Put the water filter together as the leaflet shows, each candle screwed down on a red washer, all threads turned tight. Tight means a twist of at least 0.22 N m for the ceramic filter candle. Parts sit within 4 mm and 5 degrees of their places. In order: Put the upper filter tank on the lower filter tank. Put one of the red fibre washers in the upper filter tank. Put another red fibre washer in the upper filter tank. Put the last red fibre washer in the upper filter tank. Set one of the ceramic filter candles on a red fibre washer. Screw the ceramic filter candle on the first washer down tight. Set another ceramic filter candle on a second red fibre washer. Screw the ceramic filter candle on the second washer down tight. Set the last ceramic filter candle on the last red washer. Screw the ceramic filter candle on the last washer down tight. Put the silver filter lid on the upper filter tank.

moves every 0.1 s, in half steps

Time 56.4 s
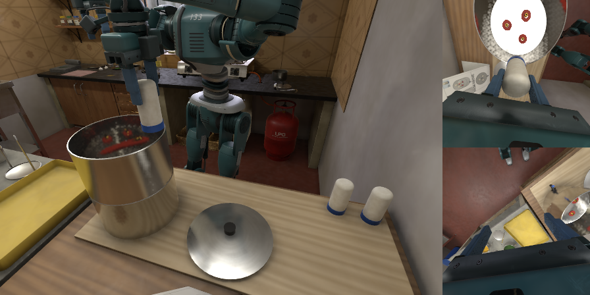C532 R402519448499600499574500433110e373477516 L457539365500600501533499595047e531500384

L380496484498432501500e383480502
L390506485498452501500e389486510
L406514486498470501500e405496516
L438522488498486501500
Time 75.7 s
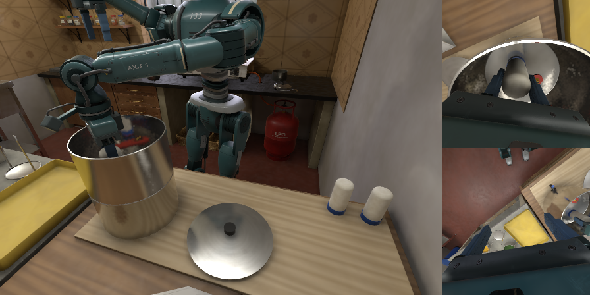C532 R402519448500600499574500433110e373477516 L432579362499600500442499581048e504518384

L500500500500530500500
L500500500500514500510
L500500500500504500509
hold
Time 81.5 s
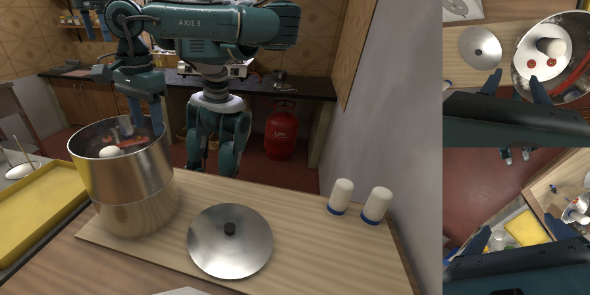C532 R402519448500600499574500433110e373477516 L462556363499600499415500553057e535509383

L627520504502426499513e617516529
L628526506502422499500e615520539
L628532506502422499500e608524547
L628536506502422499500e602522557
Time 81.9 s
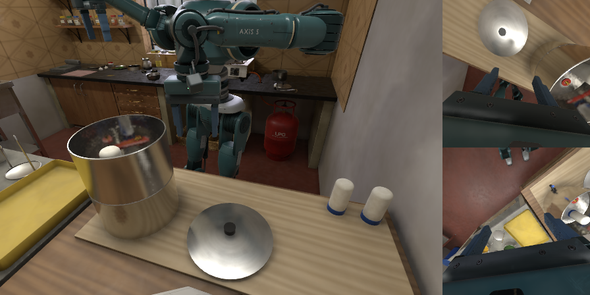C532 R402519448500600499574500433110e373477516 L489562364499600500400499499070e560513391

L625536505502424499500
L625538505502424499500
L623540506502424499500
L623542506500424500500
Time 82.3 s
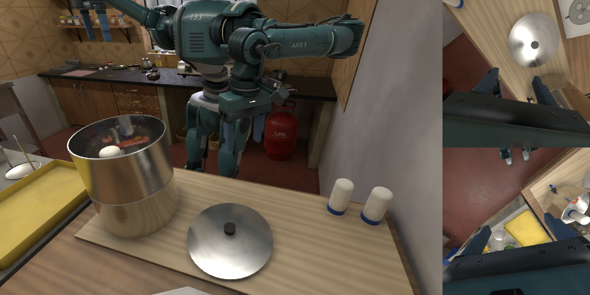C532 R402519448500600499574500433110e373477516 L516570365499600500417499444070e579517406

L623544506499424498500
L621544505501424497500
L623546506502424499500e545510576
L623546506500426500500e536516572
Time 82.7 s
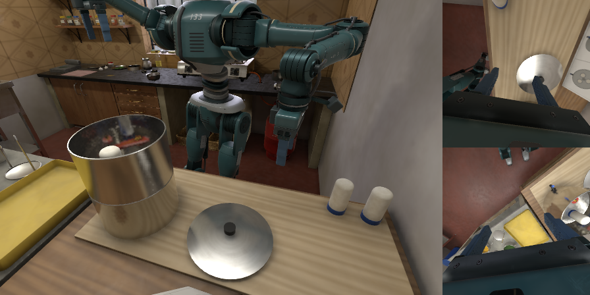C532 R402519448500600499574500433110e373477516 L542580366499600501461500408070e591519423

L622548507500428500500
L617548507498438501500
L616550505499450498500
L610548506499466498500
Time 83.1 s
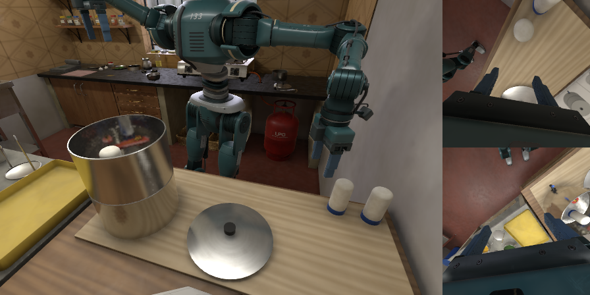C532 R402519448500600499574500433110e373477516 L568590367498600500507500400070e596521436

L603546505499478498500e507506523
L576534505500488500500e504508518
L547522504e502506508
L521512501e500502500
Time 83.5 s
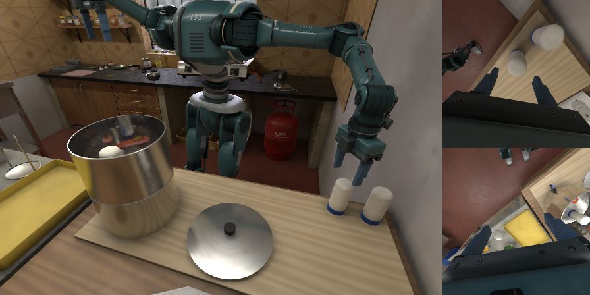C532 R402519448500600499574500433110e373477516 L585598368497600500518500402070e597522439

L506504499499500498500e500500500
Le500500500
L500500500
hold
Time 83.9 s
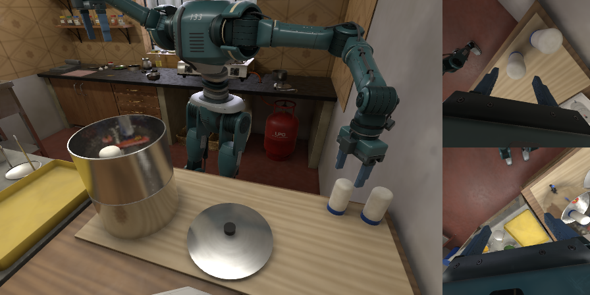C532 R402519448500600499574500433110e373477516 L586599368498600499518500402070e597522439

L500512500
L499528498
L499548498
L499564498
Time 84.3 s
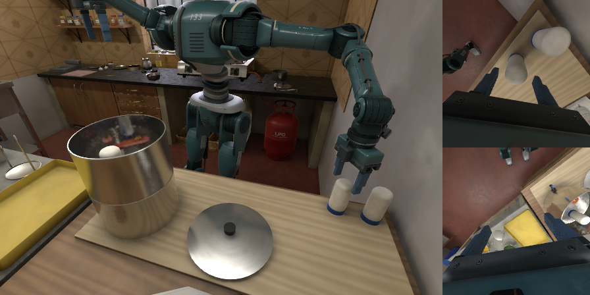C532 R402519448500600499574500433110e373477516 L585607368498600499519500402070e597523437

L500558500e493514481
L500538500500502500500
L500520500
L500506500
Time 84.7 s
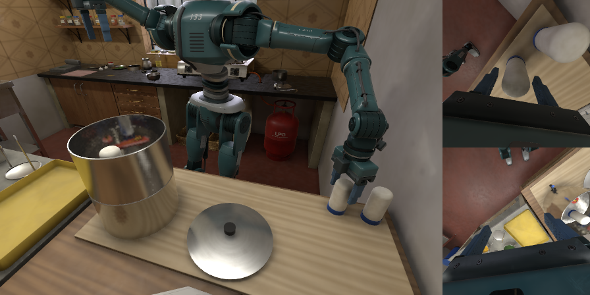C532 R402519448500600499574500433110e373477516 L585614368498600499518500402070e596525434

hold
L501500502500500500465
hold
L500500500
hold
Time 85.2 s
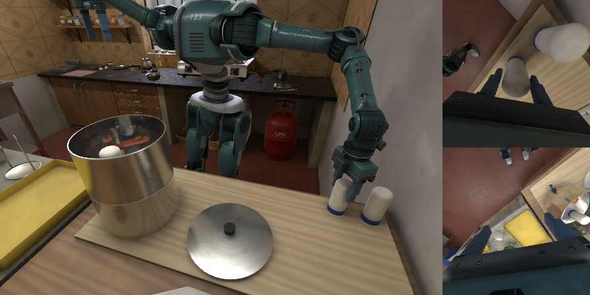C532 R402519448500600499574500433110e373477516 L585614368498600499518500402052e596525434

hold
hold
hold
hold
L500486500
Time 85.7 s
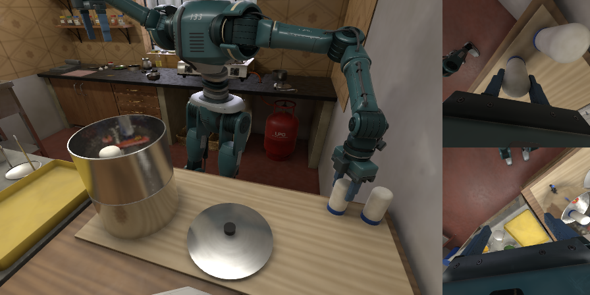C532 R402519448500600499574500433110e373477516 L585614368498600500518500402048e596525434

L500466500500498500500
L491438500500496500500
L478414500500494500500e508490525
L456402502500486500500
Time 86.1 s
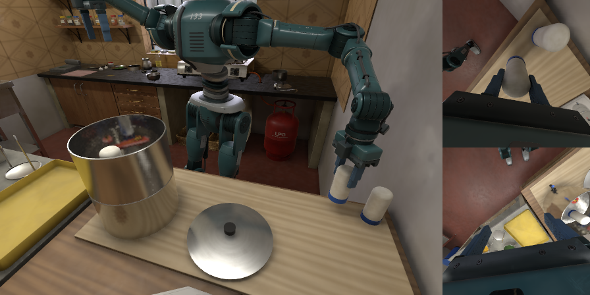C532 R402519448500600499574500433110e373477516 L582599368498600499522500402048e597523438

L433400504500476500500
L416410506500466500500
L407418506500456500500e496494484
L398426506501444502500e493500472
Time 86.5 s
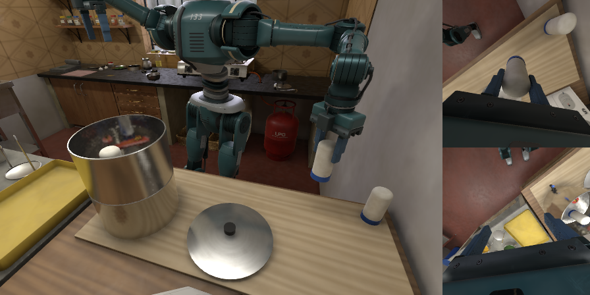C532 R402519448500600499574500433110e373477516 L565580369500600499548499412048e597520438

L394432508501438502500e488502462
L388436509501434502500e480500447
L388440509500432500500
L385446508500432500500
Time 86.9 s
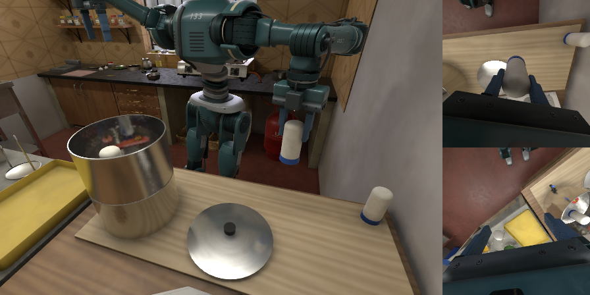C532 R402519448500600499574500433110e373477516 L541566372500600499584499446048e594520428

L384446509501432502500
L384450509501432502500
L382452510499430503500
L380456510499432503500
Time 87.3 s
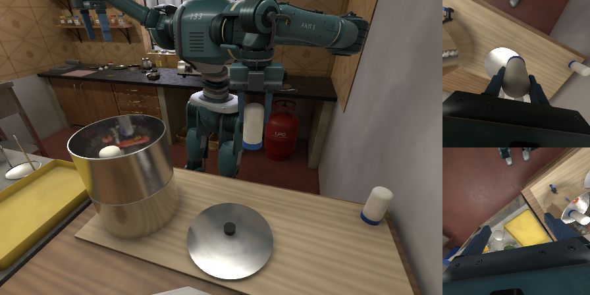C532 R402519448499600499574500433110e373477516 L516556374500600499600500493048e583517411

L381458512501432502500
L380460510501430502500
L380462510500432500500
L378464511500432500500e395470438
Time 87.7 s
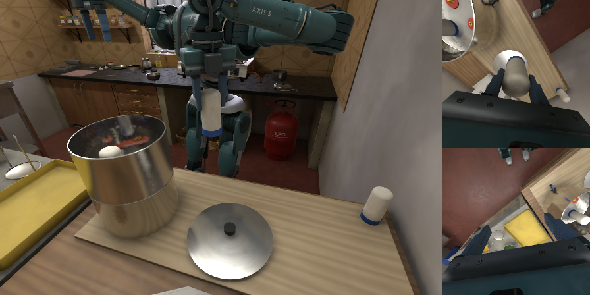C532 R402519448499600499574500433110e373477516 L491548376501600500591499542048e564513394

L378466511499430503500
L378468511499432503500
L378472511501434502500
L378476511500436500500
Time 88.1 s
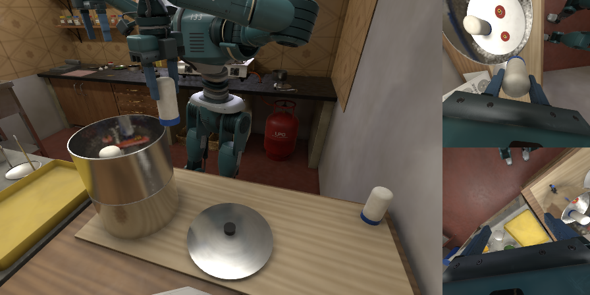C532 R402519448499600499574500433110e373477516 L464541379500600501559499581048e540506384

L380480510498444501500
L378484511498454501500
L378490511499462503500e384474509
L393504509499474503500
